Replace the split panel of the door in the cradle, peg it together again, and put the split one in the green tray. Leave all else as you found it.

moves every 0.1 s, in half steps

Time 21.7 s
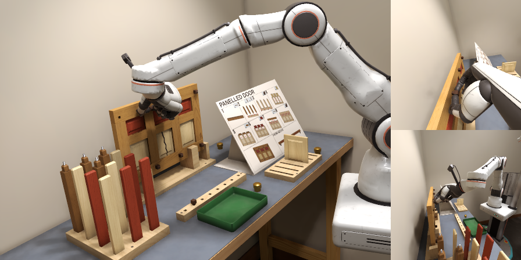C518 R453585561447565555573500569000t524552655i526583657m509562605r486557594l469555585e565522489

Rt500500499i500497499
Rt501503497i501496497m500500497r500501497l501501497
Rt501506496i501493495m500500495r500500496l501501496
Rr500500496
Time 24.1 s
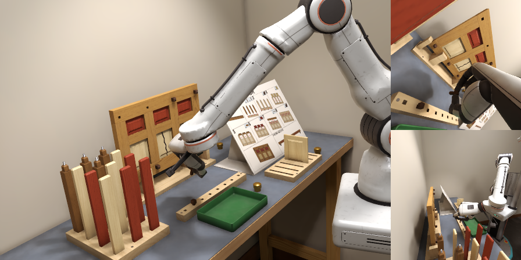C518 R489631529527583549439475575000t524552654i526581656m509564589r486561579l469560572e575515481

R529566469502466451500
R519558482501478470500
R512548491498488486500
R506532499498496496500
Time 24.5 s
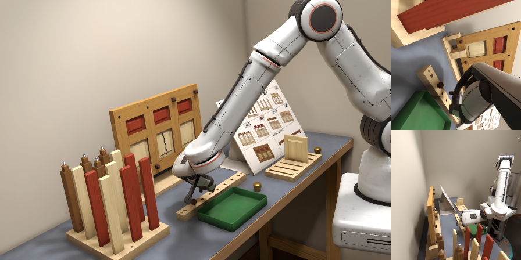C518 R493643526536575555424489565000t524552654i526581656m509564589r486561579l469560572e569519479

R502518501
R502508501
hold
hold
hold
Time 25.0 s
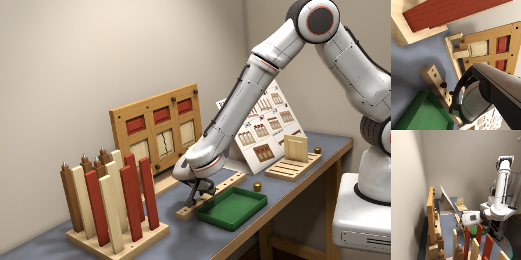C518 R492645526536576554425489565000t524552654i526581656m509564589r486561579l469560572e567520479

hold
R503500500
R503504500498502499500
R503508500
R502508501498502496500
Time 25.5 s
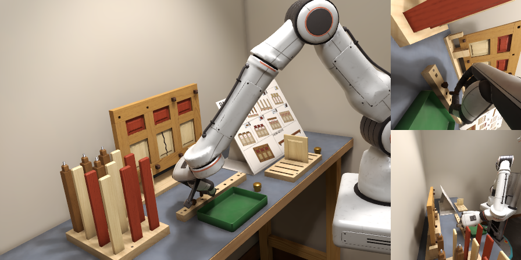C518 R493646526537576553425490566000t524552654i526581656m509564589r486561579l469560572e567520479

R502508501
R502508501
R503508500
R503508500
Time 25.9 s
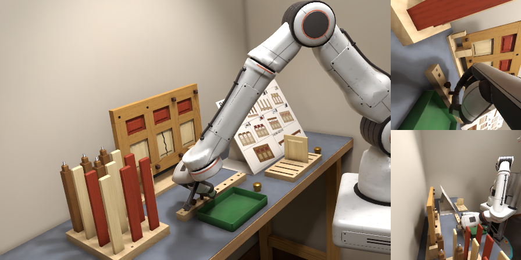C518 R493648526538576553425492566000t524552654i526581656m509564589r486561579l469560572e565521479

R503506500t502507498
hold
hold
R502498501
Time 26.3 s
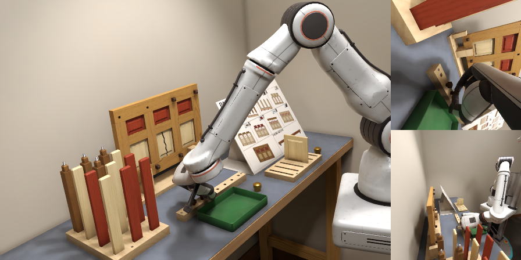C518 R493649526538576553425492566000t525552654i526581656m509564589r486561579l469560572e564522479

hold
hold
R502500501
R503504500
R503506500
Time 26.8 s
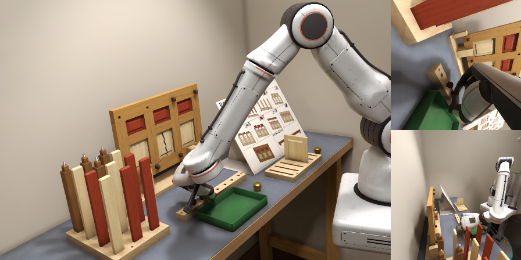C518 R493650526538576553425492566000t525552654i526581656m509564589r486561579l469560572e564522479

R502504501t501505498i501495498
R502502501t500502499i500498499
Rt500499500i500501500
Rt500499500
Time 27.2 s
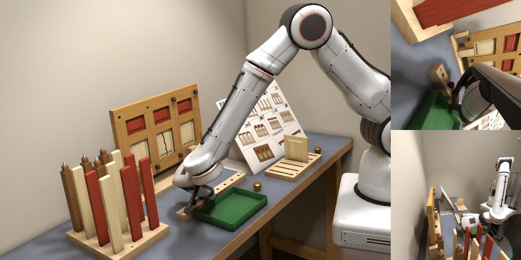C518 R493650526538576553425492566001t525551654i525583657m509564589r486561579l469560572e563523479

Rt500498500i500502500
Rt500497500i500502500
hold
hold
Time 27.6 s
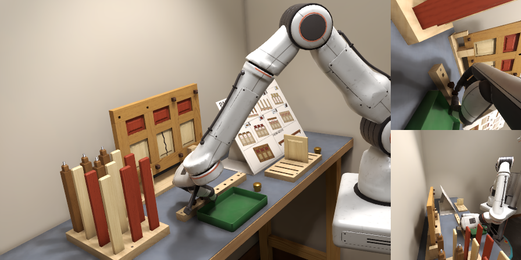C518 R493650526538576553425492566005t525549654i525585657m509564589r486561579l469560572e563523479

R502494501t501498500i500502499
R502478501t500496500i499503500m500498507r500499502l500499502
R502456504499502502500m500499508r500497509l501497508
R502434517499510514500m500499508r500498506l501498505
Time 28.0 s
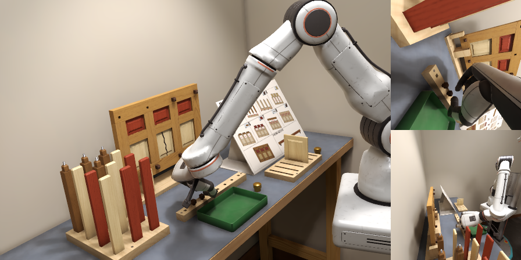C518 R492646526538576552426492566008t525546654i525587656m509562594r486559583l469558575e566521479

R500418536498522532500i500501500m500500509r500496506l501498507
R498414554498536549500r500497505l501499506
R497418566496544560500m500499505
R495418572497548566500m500500503r500500503
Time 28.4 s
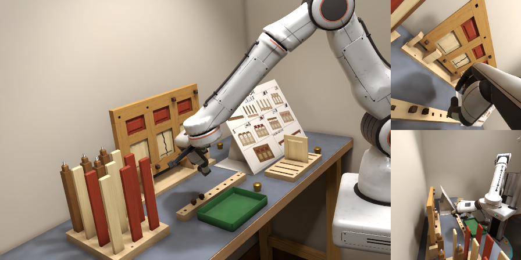C518 R490627537518589542455470584009t525544654i525589657m509561603r486556591l470556583e577514483

R496420573498548567500r500501502l500499501
R496422573497548569500r500501502
R497424569498548567500r500501502
R497424569498550567500
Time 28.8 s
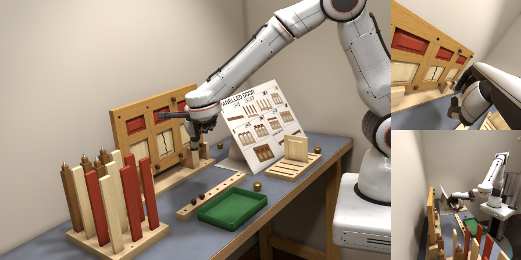C518 R487610553485591538508463592010t525545654i525589657m509562605r486557593l469555584e586510487

R496426568498548567500
R497428566498548564500
R495430565498548564500
R491430564498546564500
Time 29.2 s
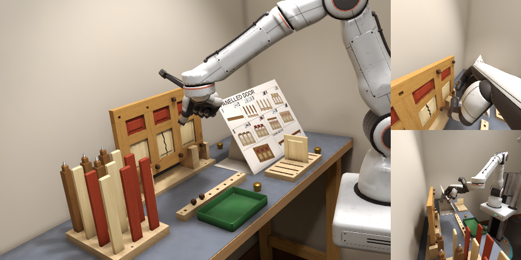C518 R484594568457577547555481581010t525545654i525589657m509562605r486557594l469555584e589509489

R489438560497542559500
R482456552499530540500
R474474543500518523500
R475490532501508511500
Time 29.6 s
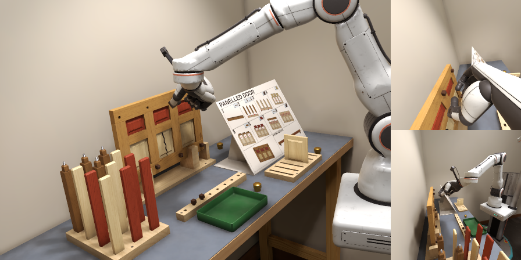C518 R479585579448565555573500569010t525545654i525589657m509562605r486557594l469555584e585511492

R482496519
R492498507
hold
hold
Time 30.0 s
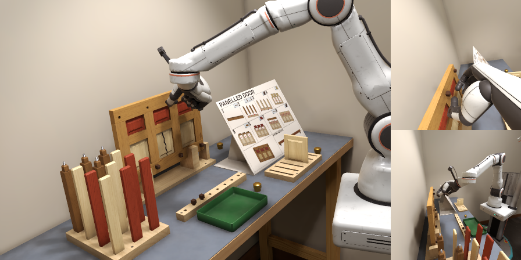C518 R477585581447564556573500569010t525545654i525589657m509562605r486557594l469555584e582512493

hold
hold
R501498498
hold
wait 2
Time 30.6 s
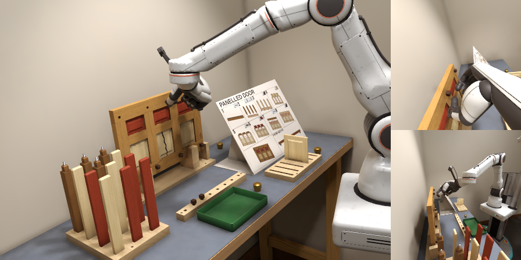C518 R477585580447564556573500569010t525545654i525589657m509562605r486557594l469555584e582512493

R498500506t500501500i500499500
R490502513498500499500t500503499i500497499m500500499r500500499l501501499
R486502515t500501500i500499500m500500501r499500500l501500500
R486500515t500503499i500497498m500500499r500500499l501500499
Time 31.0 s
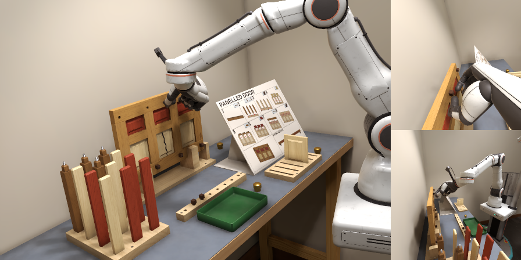C518 R474586582448565555573500569007t525546654i525587656m509562604r486557593l470556584e580513494

R491498511t500500501i500499500m500500501r500500501l500500501
R495498506t500501500i500498500r500501500l500501500
Rt500500501i500499501r500500501l500500501
Rt500504500i501496500
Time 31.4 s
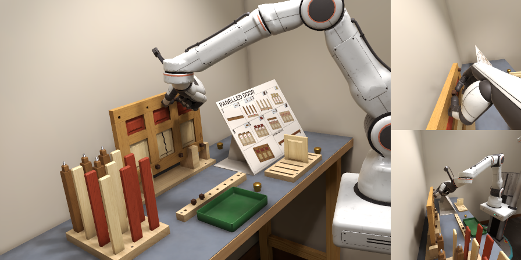C518 R473586584448565555573500569005t525547654i525586656m509561605r486557594l470556584e578514495

Ri501495500
Rt499504500i500495500
Rt500503500i500495500
Rt500500499i500499499r500500499
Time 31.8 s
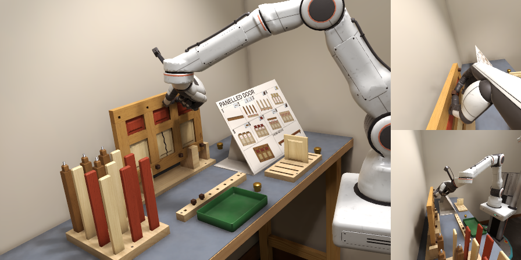C518 R473585584448565555573500569000t524551655i526581657m509562605r486557594l470555585e578514495

Rt501503498i501496497m500500497r500501496l501501497
Rt501506497i501494496m500499495r500500496l501501496
Rr500500496
Rt500506498i501493498m500500495r500500496l501501496
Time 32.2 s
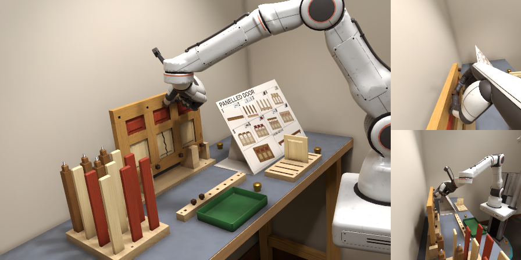C518 R473586584448565555573500569000t525551654i526581656m509561600r486557589l470556581e578514495

R508498496m500500495r500500496
R511498493t501505498i501495498m500500497
Rt500502499i500499499m500499502r500500501l500499501
R504500498t500500499i500501499m500500503r500500503l500499502
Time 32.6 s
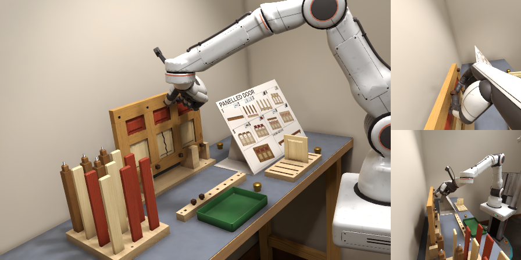C518 R474585583448565555573500569000t525551654i526581657m510560598r486557587l470556579e579514495

Rt500499499i500502499m500500503
Rt500498500l500500501
Rt501497500i500502500
Rt500498500
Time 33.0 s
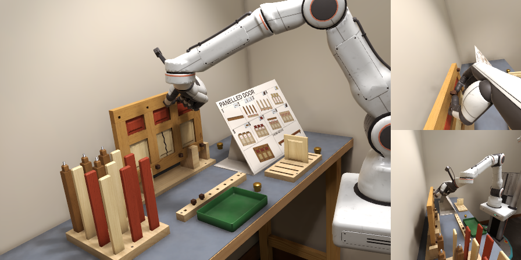C518 R474586583448565555573500569002t525549654i526583656m510561600r486557589l470556580e579514495

Rt500499500m500500501r500500501l500500501
R502498501i500502500m500500503r500500502l500500502
R499498504t500500501r500500503l500500502
R498498506t500503501i500498501m499501504r499500504l501499503
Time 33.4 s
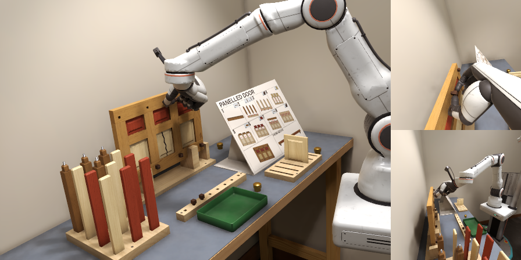C518 R473586584448565555573500569004t525548654i526586656m510561603r486557592l469556582e579514495

R498498503t500505501i500496501
Ri500495500
Rt499504500i500494500
Rt500501498i500497498r500501499
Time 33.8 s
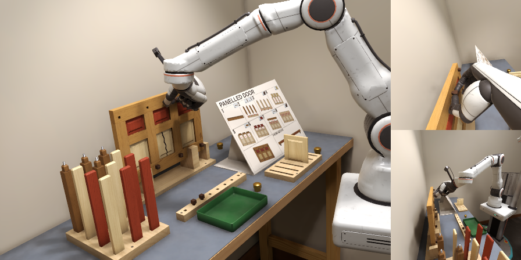C518 R473586584448565555573500569000t524552656i525582658m509561605r486557594l470555584e578514495

Rt501504497i501495497m500500496r500500496l500501497
R503498500t501506496i501493495m500500495l501500496
R508498496r500500496l501501496
R515498491t500507497i501493497m500500495r500500496l501501496
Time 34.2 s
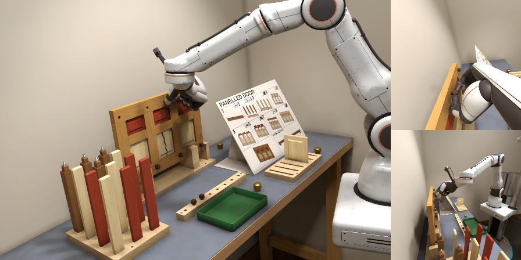C518 R473586584448565555573500569000t525552654i526581656m509561600r486557590l470556581e579514495

R525498481r500500496
R532500475m500500496r500501496l501501497
R535504469501496493500m500500496r500501496l500501497
R534514463501488483500
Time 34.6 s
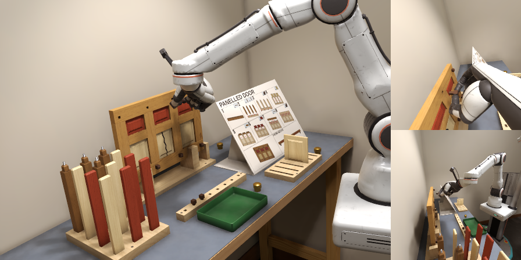C518 R480587577449566554571497571000t524552654i526581656m509562594r486557584l470558576e584511492

R530530458503476467500m500500496r500501496l500501497
R526544454504468452500
R522554449504460442500m500501497r500501497l500501497
R519558446505456438500m500502498r499502498l500501498
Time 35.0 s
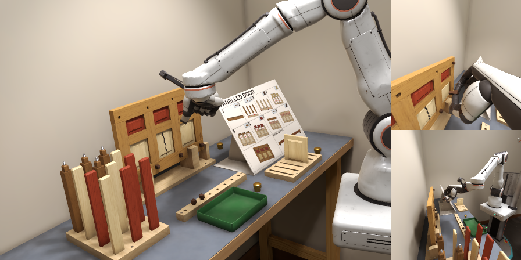C518 R486598566463581545544473585000t524552654i526581656m509562590r486558581l469559573e589509489

R519562446504456437500
R517564445504456437500
R517564445505456438500m500501499r500502499
R516566444505454435500
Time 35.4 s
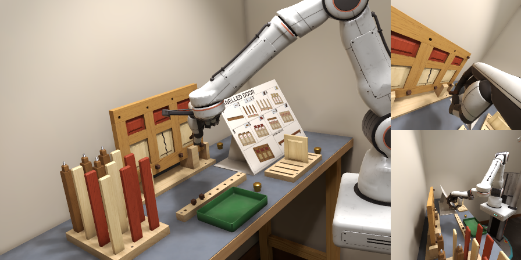C518 R491612554491591541497459591000t524552654i526581656m509564589r486560579l469559572e588509487

R516566444504454437500
R517568442504454437500
R518568441504454437500
R518568441504456437500
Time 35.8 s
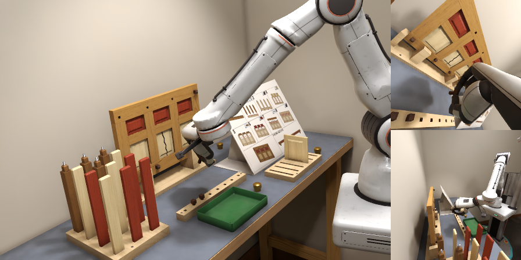C518 R496627541521586547448469580000t524552654i526581656m509564589r486561579l469559572e583511485

R519568446501460443500
R516566454502466451500
R511558470501476470500
R505546486498488486500
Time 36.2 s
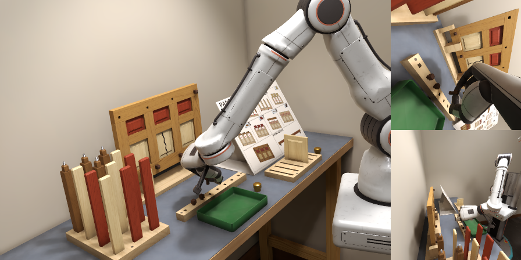C518 R499640533535576555425488565000t524552654i526581656m509564589r486561579l469559572e575515482

R504534498
R502520501
R502508501
hold
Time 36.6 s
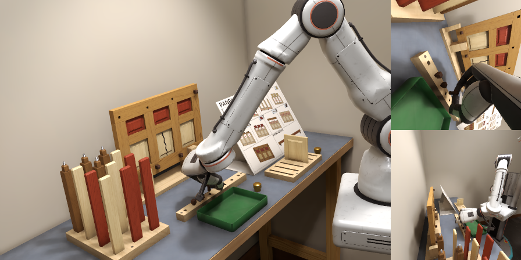C518 R499645533536576555424489565000t524552654i526581656m509564589r486561579l469559572e571517482

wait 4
R503498502
hold
R502498501
hold
hold
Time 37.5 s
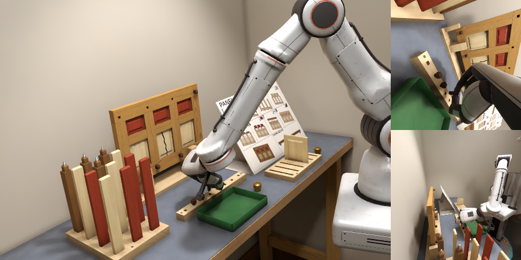C518 R499644533535576554424489565000t524552654i526581656m509564589r486561579l469559572e571517482

hold
R502500501501500498500
R502504501504502498500
R502508501504502498500
R503510500504502498500
